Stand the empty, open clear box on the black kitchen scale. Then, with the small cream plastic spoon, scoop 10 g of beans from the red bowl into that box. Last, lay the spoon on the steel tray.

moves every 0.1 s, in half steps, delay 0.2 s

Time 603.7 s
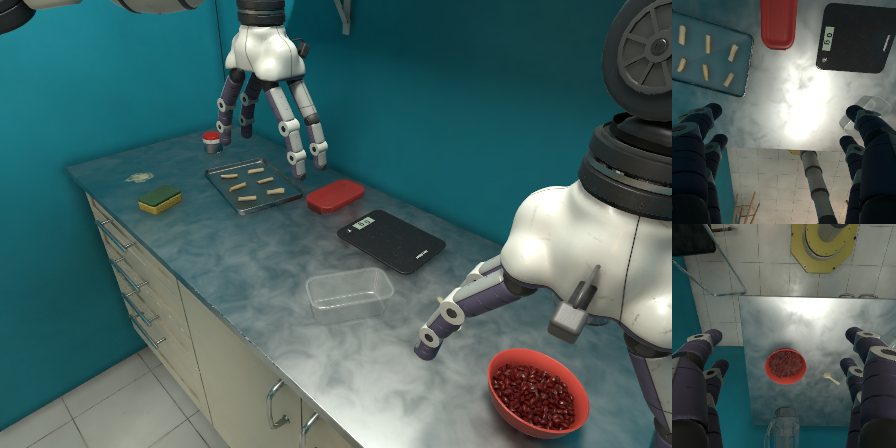C533 R555593313500600500425500566202t529383735i529616735m471616735r471384735e586526201 L465584447500600500575500434202t529617735i529383734m471383734r471617734e348515443

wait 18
Rt500501500i500499500m500499500r500501500 L502502499t500499500i500501500m500501500r500499500
Rt500504501i500494502m500494502r500506502 L511508485500504500500t500496501i500506502m500506502r500494502
Rt500515504i500478506m500478506r500522506 L523518470500510500500t500485504i500522506m500522506r500478506
Rt500503501i500495502m500495502r500505502 L540530448500514500500t500496501i500506502m500506502r500494502
Rt500514504i500479505m500479505r500521505 L549540434500518500500t500486504i500522505m500522505r500478505e549506493
Rt500496497i500507496m500507496r500493496 L557546421500522500500t500504497i500494496m500494496r500507496e556506490
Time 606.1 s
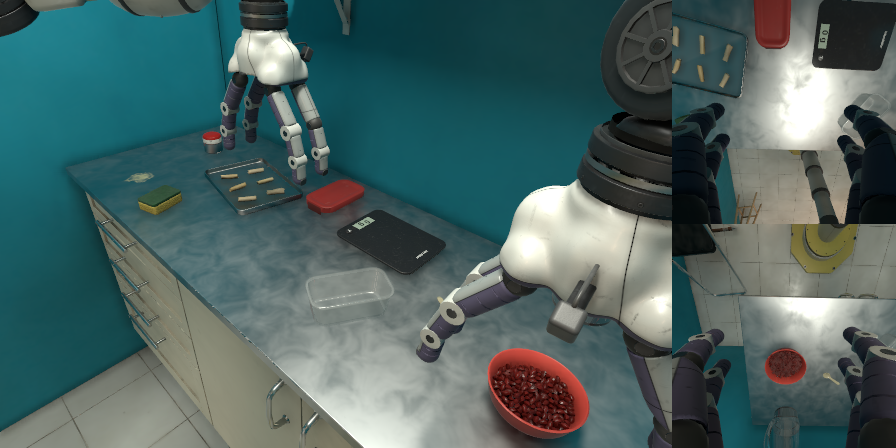C533 R555593313500600500425500566194t529389736i529609737m471609737r471391737e586526201 L467586444500600500573500432195t529611736i529391737m471391737r471609737e350516443

Rt500498497 L559546420500522500500t500503497r500507496
Rt500497497i500510495m500510495r500490495 L559546420499522498500t500503496i500490495m500490495r500510495
Rt500505499i500502498m500502498r500498498 L557546421499522498500t500495499i500499498m500499498r500501498
Ri500498499m500498499r500502499 L557546421499522498500t500494500i500503499m500503499r500497499e562514484
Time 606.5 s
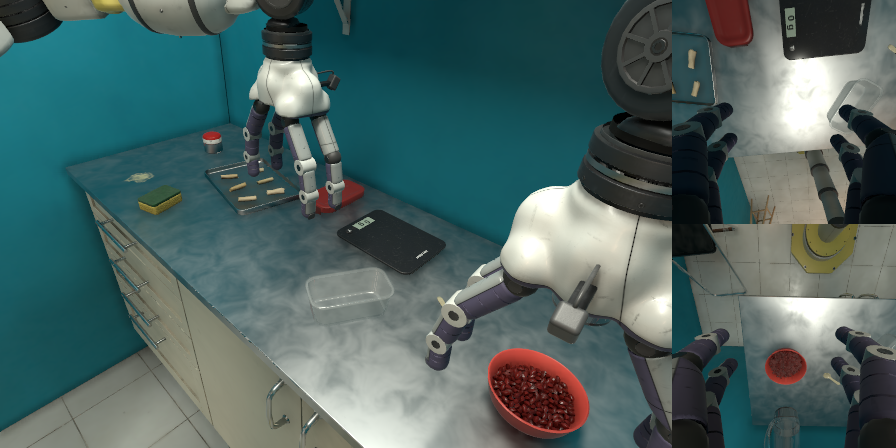C533 R555593313500600500425500566186t529393736i529604737m471604737r471396737e586526201 L479596428499600500562501422186t529608736i529396737m471396737r471604737e363517441

Rt500506499i500497499m500497499r500503499 L559546420499524498500t500494500i500504500m500504500r500496500e564512480
Ri500496500m500496500r500504500 L561548419498524497500i500504500m500504500r500496500e566516479
Rt500501500i500496500m500496500r500504500 L559548420499522496500t500498500i500505500m500505500r500496500e566522479
Rt500501500i500495500m500495500r500505500 L556544427501520497500t500499500r500496500e560522478
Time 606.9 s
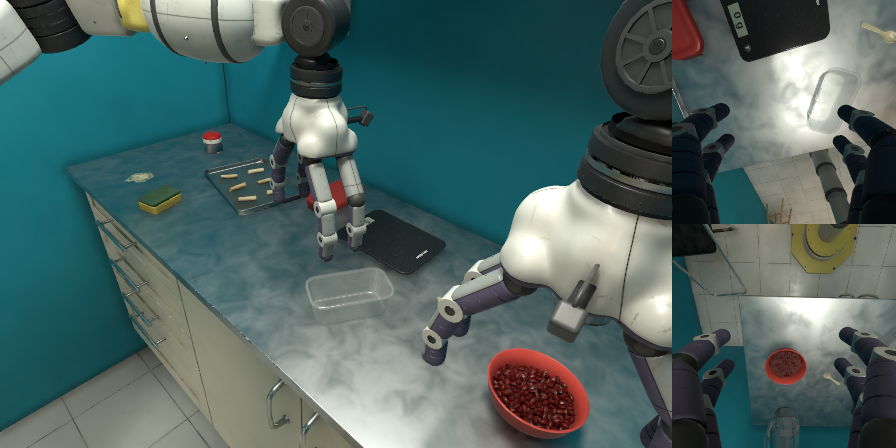C533 R555593313500600500425500566181t529398735i529605735m471605735r471395735e586526201 L492606411498600500548501412180t529602735i529397735m471397735r471604735e378520437

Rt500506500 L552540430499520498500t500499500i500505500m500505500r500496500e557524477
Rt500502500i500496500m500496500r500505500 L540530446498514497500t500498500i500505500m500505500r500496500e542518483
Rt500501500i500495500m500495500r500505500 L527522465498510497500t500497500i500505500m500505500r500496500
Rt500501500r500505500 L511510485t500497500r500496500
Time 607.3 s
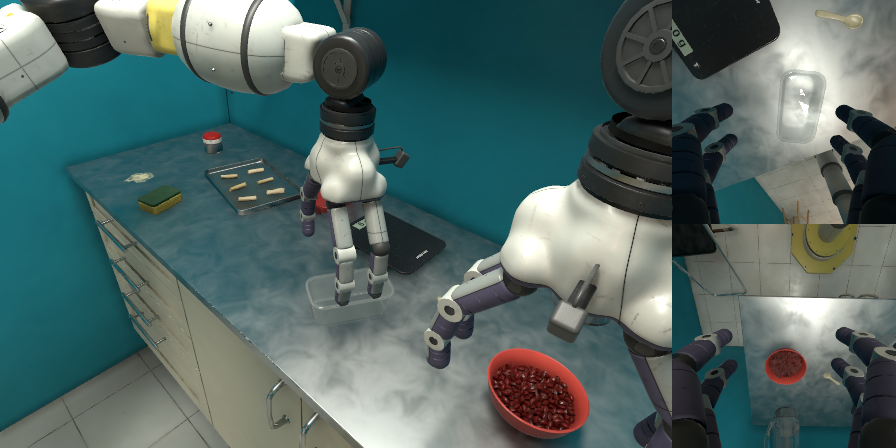C533 R555593313500600500425500566171t529403734i529599735m471599735r471401735e586526201 L504615395498600501533501405171t529599735i529402735m471402735r471599735e393525431

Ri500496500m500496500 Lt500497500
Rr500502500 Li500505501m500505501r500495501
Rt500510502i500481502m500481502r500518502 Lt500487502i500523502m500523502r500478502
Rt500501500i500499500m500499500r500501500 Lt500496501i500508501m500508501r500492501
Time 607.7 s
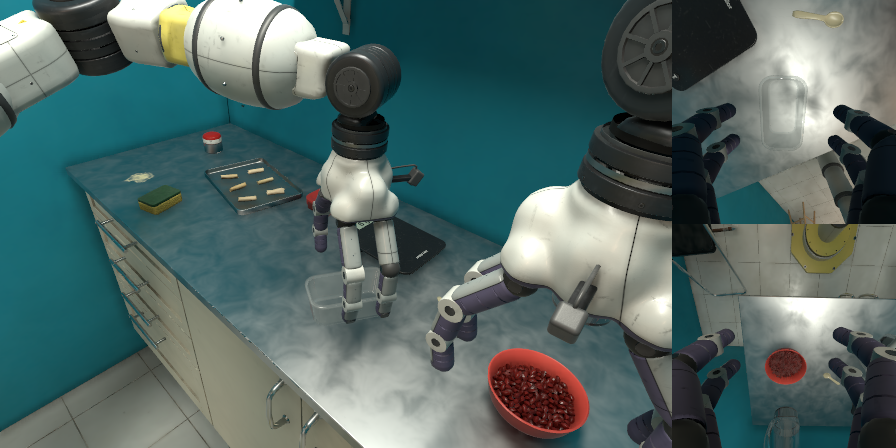C533 R555593313500600500425500566164t529405735i529594735m471594735r471406735e586526201 L507618389499600500528501404163t529595735i529407735m471407735r471594735e397527429

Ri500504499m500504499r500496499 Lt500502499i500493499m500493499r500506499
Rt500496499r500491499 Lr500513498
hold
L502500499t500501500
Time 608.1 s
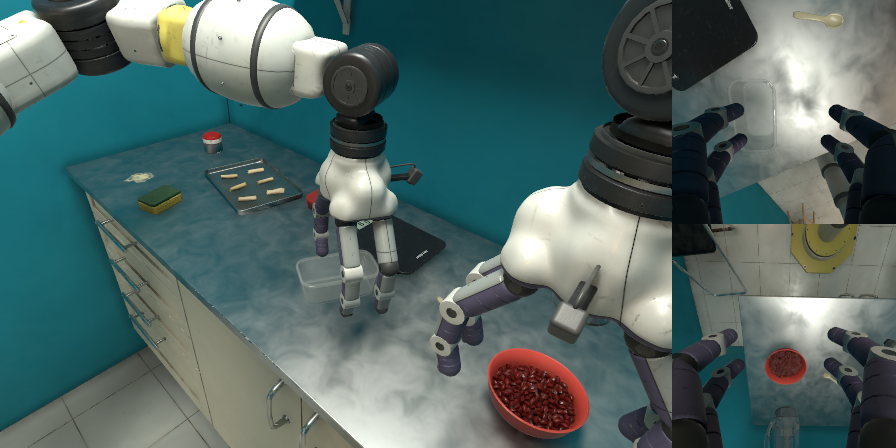C533 R555593313500600500425500566156t529408735i529589735m471589735r471411735e586526201 L507618390500600500528500404148t529590736i529416736m471416736r471585736e397527430

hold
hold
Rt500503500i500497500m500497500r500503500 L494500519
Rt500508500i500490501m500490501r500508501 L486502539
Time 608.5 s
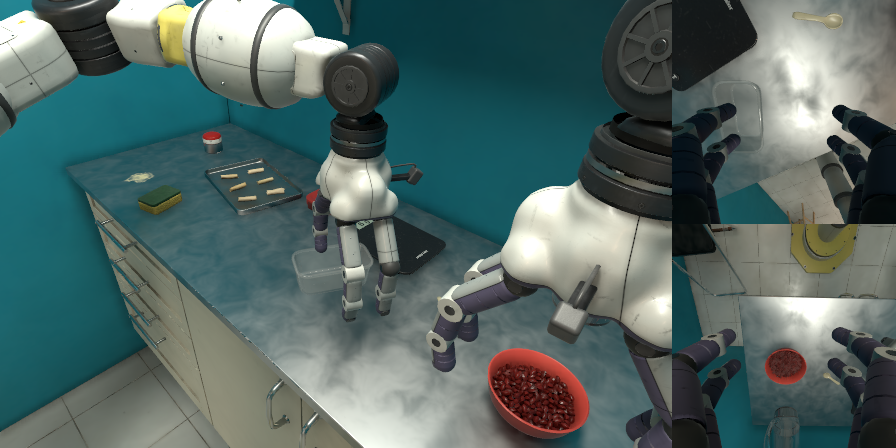C533 R555593313500600500425500566160t529407735i529593734m471593734r471407735e586526201 L508618389500600500529500404161t529593735i529407735m471407735r471593734e397527430

Rt500505500i500495500m500495500r500504500 L477506562
Rt500506501i500490501m500490501r500509501 L471510574500498500500e456508528
Rt500520500i500470500m500470500r500530500 L472510573e457506525
Rt500500499i500496500m500496500r500503500 L478508556t500497500r500499500e466506518
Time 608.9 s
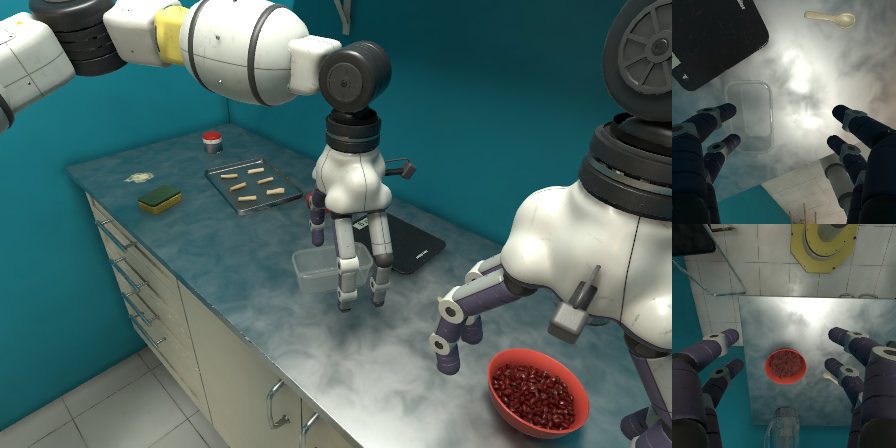C533 R555593313500600500425500566149t529412735i529587735m471587735r471412735e586526201 L506618395500600500528500404161t529593735i529407735m471407735r471593734e393528433

Rt500497499r500496499 L488512535t500491500i500509501m500509501r500490501
Rt500493500 L494514519t500495500i500504500m500504500r500495500
Rt500501500r500497499 L499516506i500504500m500504500r500497500
Rt500507500i500496500m500496500r500504500 L500516500t500491501i500515501m500515501r500484501
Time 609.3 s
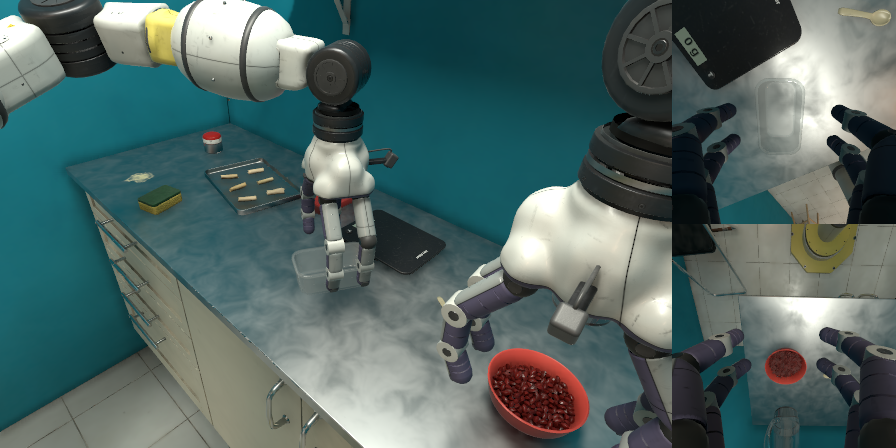C533 R555593313500600500425500566133t529418734i529576735m471576735r471422736e586526201 L500621409500600499529499404155t529590735i529409735m471409735r471591735e385530437

Rr500504500 L500516500502500499500t500499500i500503500m500503500r500497500
Rt500506500r500504500 L500518500t500499499i500503499m500503499r500498499
Ri500495500m500495500r500504500 L500516500t500500499r500503499
Rt500501500r500504500 L500518500i500503500m500503500r500497500
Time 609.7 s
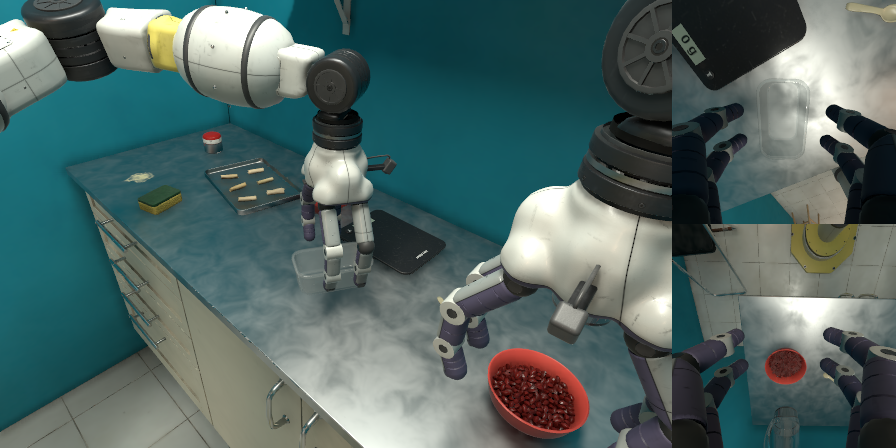C533 R555593313500600500425500566129t529423735i529577735m471577735r471422735e586526201 L500625410500600500529500404136t529582735i529421736m471421736r471578735e385532438

Rt500501500i500495500m500495500r500504500 L500518500t500495500i500503500m500503500r500497500
Rt500508500i500495500m500495500r500504500 L500518500t500489500i500516500m500516500r500484500
Rt500504500i500495500m500495500r500505500 L500516500t500474499i500537497m500537497r500464497
Rt500504500i500496500m500496500r500505500 L500514500t500498500i500501500m500501500r500499500
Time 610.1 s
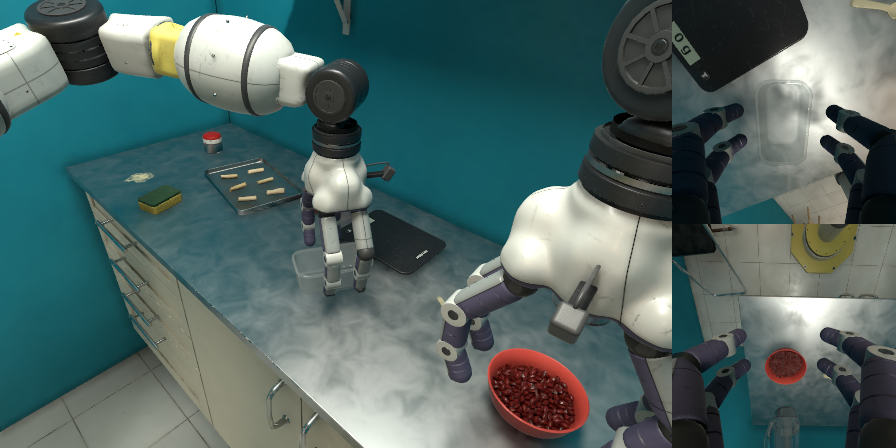C533 R555593313500600500425500566123t529425735i529573735m471573735r471425735e586526201 L500628410500600500529500404137t529582734i529420735m471420735r471580735e386534438

Rt500499500i500499500m500499500r500500499 L500508500i500488500m500488500
Rt500510499i500487499m500487499r500512499 Lr500519501
Rt500502500i500499500m500499500r500502500
Rt500511499i500485498m500485498r500517499
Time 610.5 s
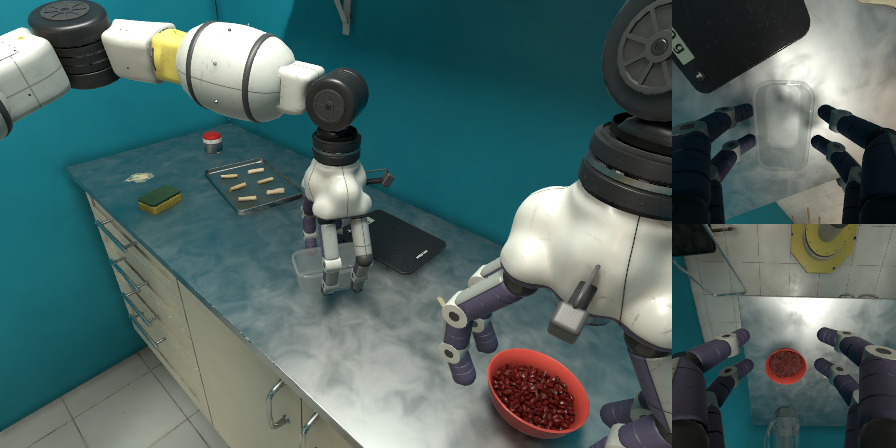C533 R555593313500600500425500566112t529430735i529568735m471568735r471431735e586526201 L500631410500600500529500404115t529572734i529432735m471432735r471568735e386535438

Rt500497500i500506500m500506500r500496500
Rr500495500
Ri500509501m500509501
Lt500497500i500503500m500503500r500498500
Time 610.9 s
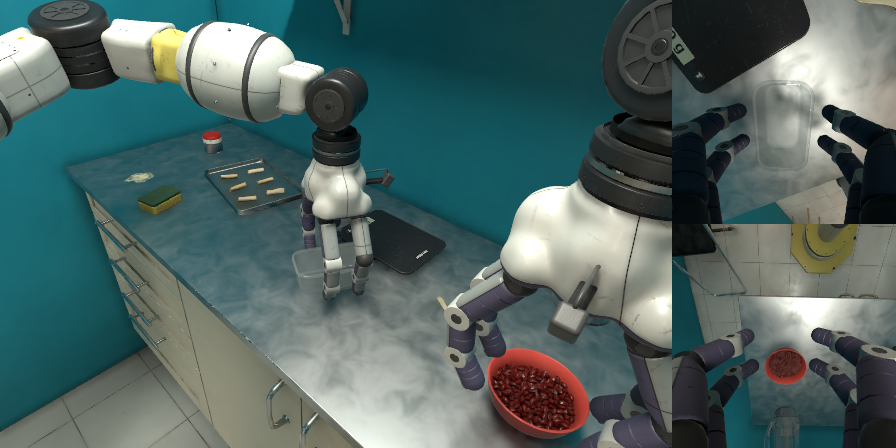C533 R555593313500600500425500566094t529439734i529558734m471558734r471442734e586526201 L500631410500600500529500404125t529575734i529425734m471425734r471575735e386535439

Lt500487500i500512500m500512500r500488500
Li500512500m500512500
Lt500488500i500512500m500512500r500488500
Lt500489500i500512500m500512500r500488500
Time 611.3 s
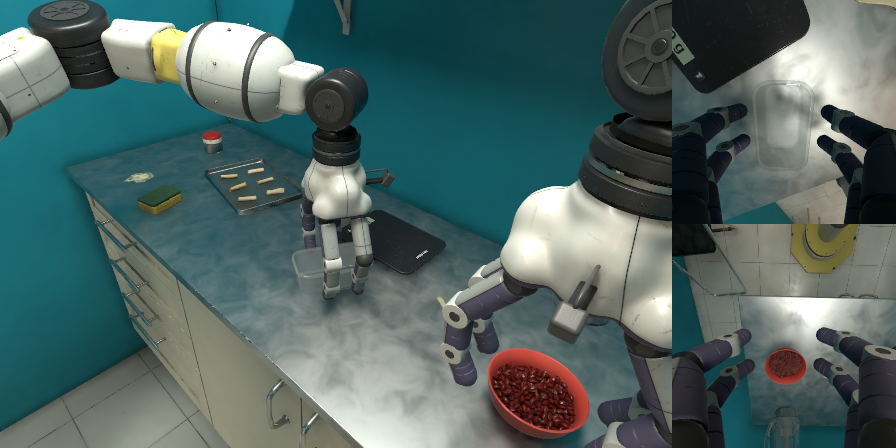C533 R555593313500600500425500566108t529433734i529567735m471567735r471433734e586526201 L500631410500600500529500404122t529574734i529426734m471426734r471574735e386535439

Lt500489500i500512500m500512500r500488500
Lt500489497i500512499m500512499r500488498
Lt500489490i500512491m500512491r500488490
Lt500500501i500501500m500501500r500499500
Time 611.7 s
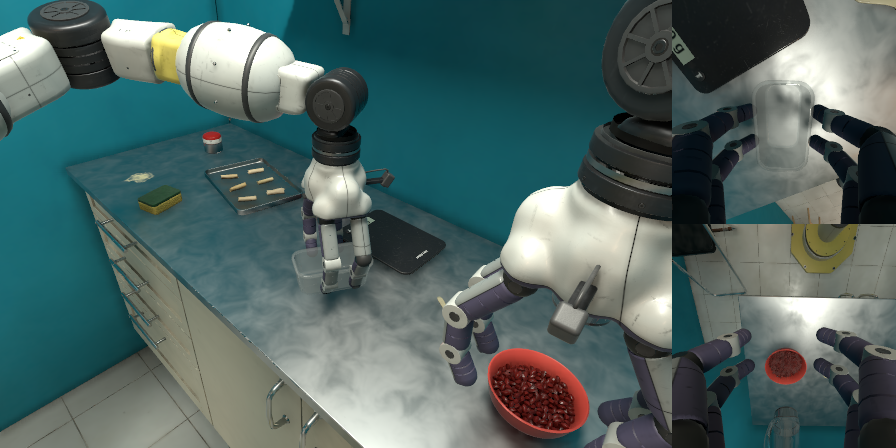C533 R555593313500600500425500566108t529433734i529567735m471567735r471433734e586526201 L500631410500600500529500404085t529555734i529444734m471444734r471556735e386535439

Lt500499503i500504501m500504501r500497502
Lt500498504i500506503m500505503r500496504
Lt500490497i500513499m500512499r500488498
hold
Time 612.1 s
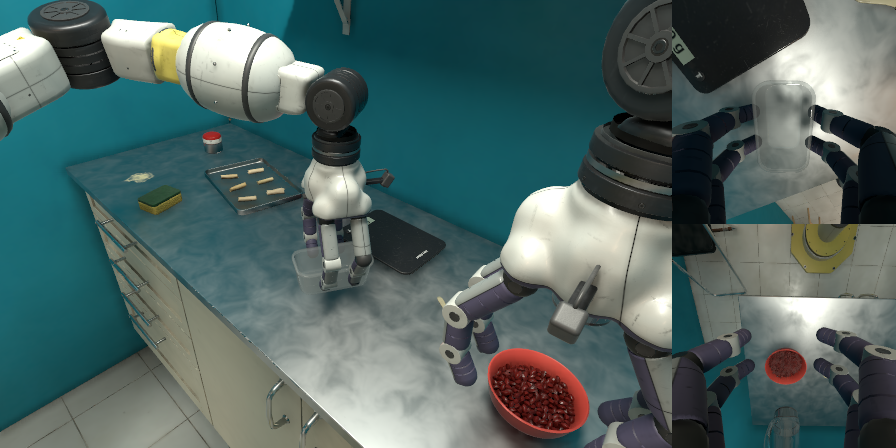C533 R555593313500600500425500566108t529433734i529567735m471567735r471433734e586526201 L500631410500600500529500404078t529552733i529448733m471448733r471551733e386535439

hold
Rt500503500i500498500m500498500r500503500 L500480500e498484497
Rt500505500i500493500m500493500r500508500 L502460503500498500500e498474494
Rt500520498i500472496m500472496r500528497 L515442511500494500500
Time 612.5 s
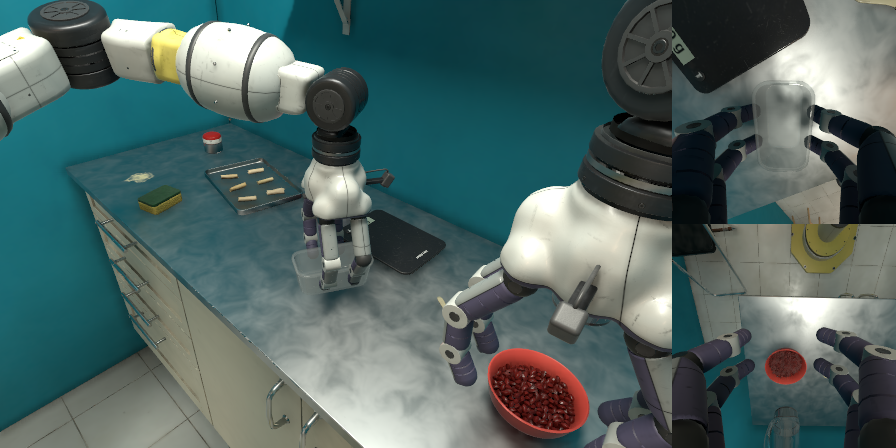C533 R555593313500600500425500566108t529433734i529567735m471567735r471433734e586526201 L500631410500600500529500404075t529549732i529449734m471449734r471549733e386535439

Rt500505500i500495500m500495500r500505500 L531442524500488500500
Rt500505500i500494500m500494500r500506500 L557460543500480500500
Rt500499502i500505502m500505502r500495502 L577480559500474500500e564502466
Rt500500501i500502501m500502501r500498501 L585498563501470502500e577510457
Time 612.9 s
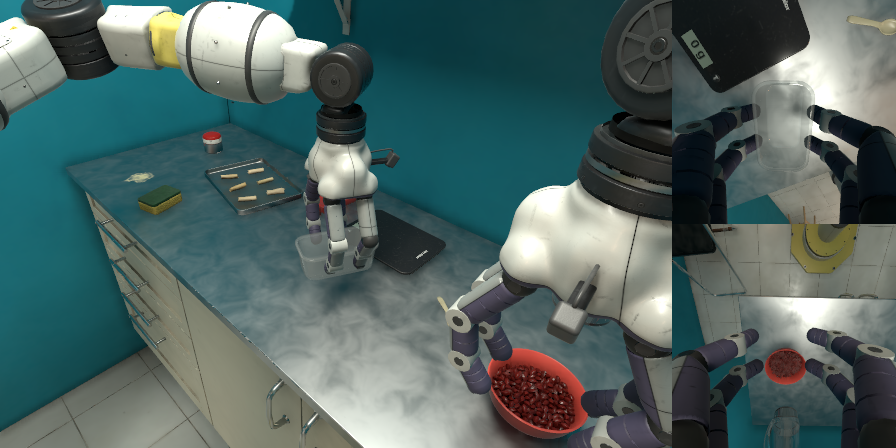C533 R555593313500600500425500566076t529447733i529549733m471549733r471451733e586526201 L503621413501600500534500406075t529549732i529449734m471449734r471549733e387530436

Ri500500501m500500501r500500501 L586500565503470501500e581514451
Rt500505499i500491499m500491499r500509499 L586500565505468497500e582520450
Rt500505500i500495500m500495500r500505500 L585500563505470497500e579522443
Rt500505500 L578506560508472497500
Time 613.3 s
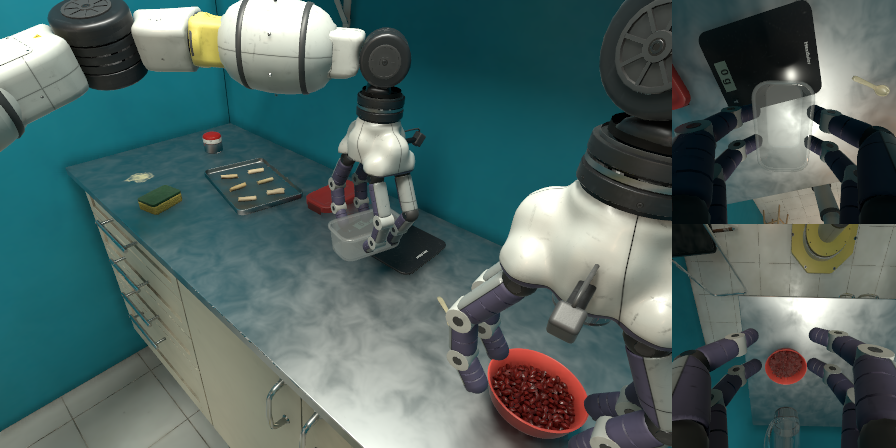C533 R555593313500600500425500566084t529445735i529554735m471554735r471446735e586526201 L520618426499600498553499415075t529549732i529449734m471449734r471549733e403533427

Rt500511498i500485497m500485497r500515497 L566514549508478497500
Rt500504495i500497495m500497495r500502495 L543524531509486496500
Rt500511498i500483495m500483495r500516495 L521530517
Rt500497498i500506498m500506498r500494498 L507522507508498497500
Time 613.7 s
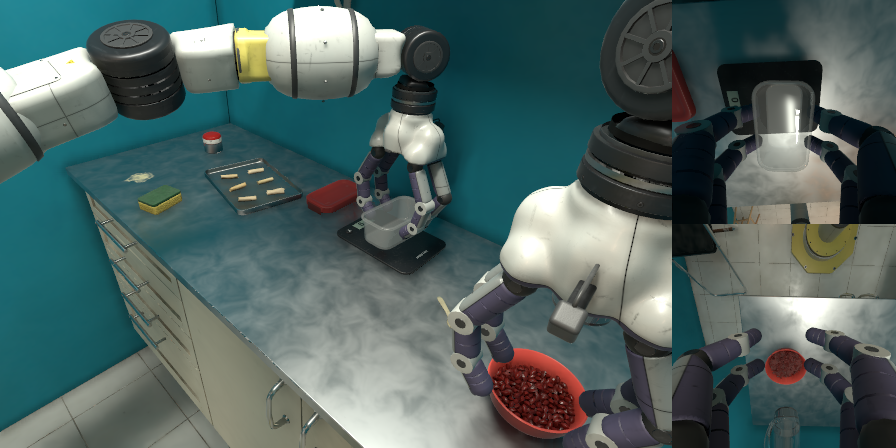C533 R555593313500600500425500566072t529451734i529549735m471549735r471452735e586526201 L535618437499600496568498426075t529549732i529449734m471449734r471549733e423541413

hold
Rr500491500
Rt500498499 L500500500
Rt500502494i500499494m500499494r500501494 L501502502
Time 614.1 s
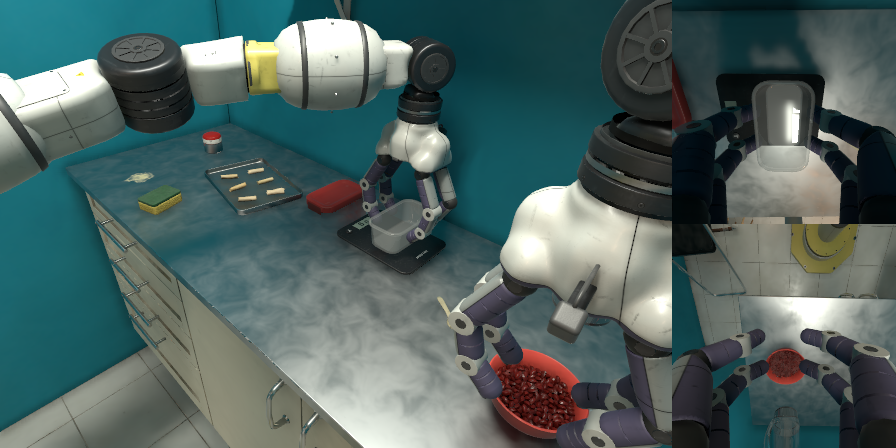C533 R555593313500600500425500566061t529456730i529542730m471542730r471458730e586526201 L539623440500600499571500430075t529549732i529449734m471449734r471549733e425544411

Rt500508498i500488497m500488497r500512497 L501510502
Rt500502496i500497491m500497491r500503491 L500520500
Rt500503493i500499498m500499498r500501498 L500520500
Rt500510495i500487496m500487496r500513496 L500514500
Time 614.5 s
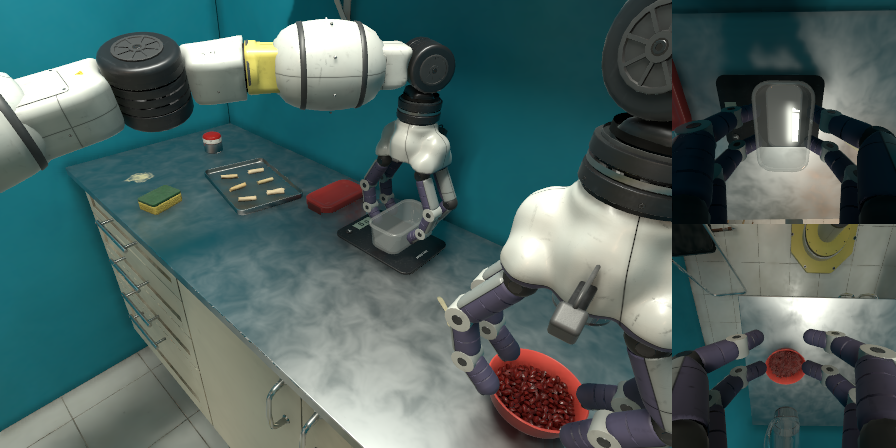C533 R555593313500600500425500566062t529456727i529544727m471544727r471456727e586526201 L539623440500600500571500430075t529549732i529449734m471449734r471549733e425544411

Rt500499498i500501496m500501496r500499496 L500506500
Rt500503500i500496498m500496498r500504498
Rt500511496i500483491m500483491r500517491
Rt500499497i500502493m500502493r500498493 Lt500495499i500509498m500509498r500493499
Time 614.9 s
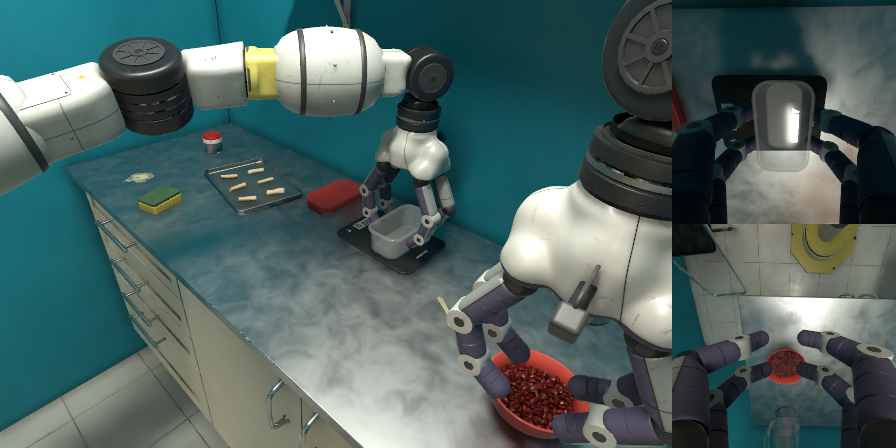C533 R555593313500600500425500566042t529465721i529532721m471532721r471468721e586526201 L539627440500600500571500430075t529549732i529449734m471449734r471549733e424545412

Rt500498493i500507500m500507500r500493500 Lt500498500i500503500m500503500r500498500
Rt500497492i500509496m500509496r500491496 Lt500501502i500499501m500499501r500501502
Rt500497497i500505498m500505498r500495498 Lt500503502i500497501m500497501r500503502
Lt500504501i500495500m500495500r500504501
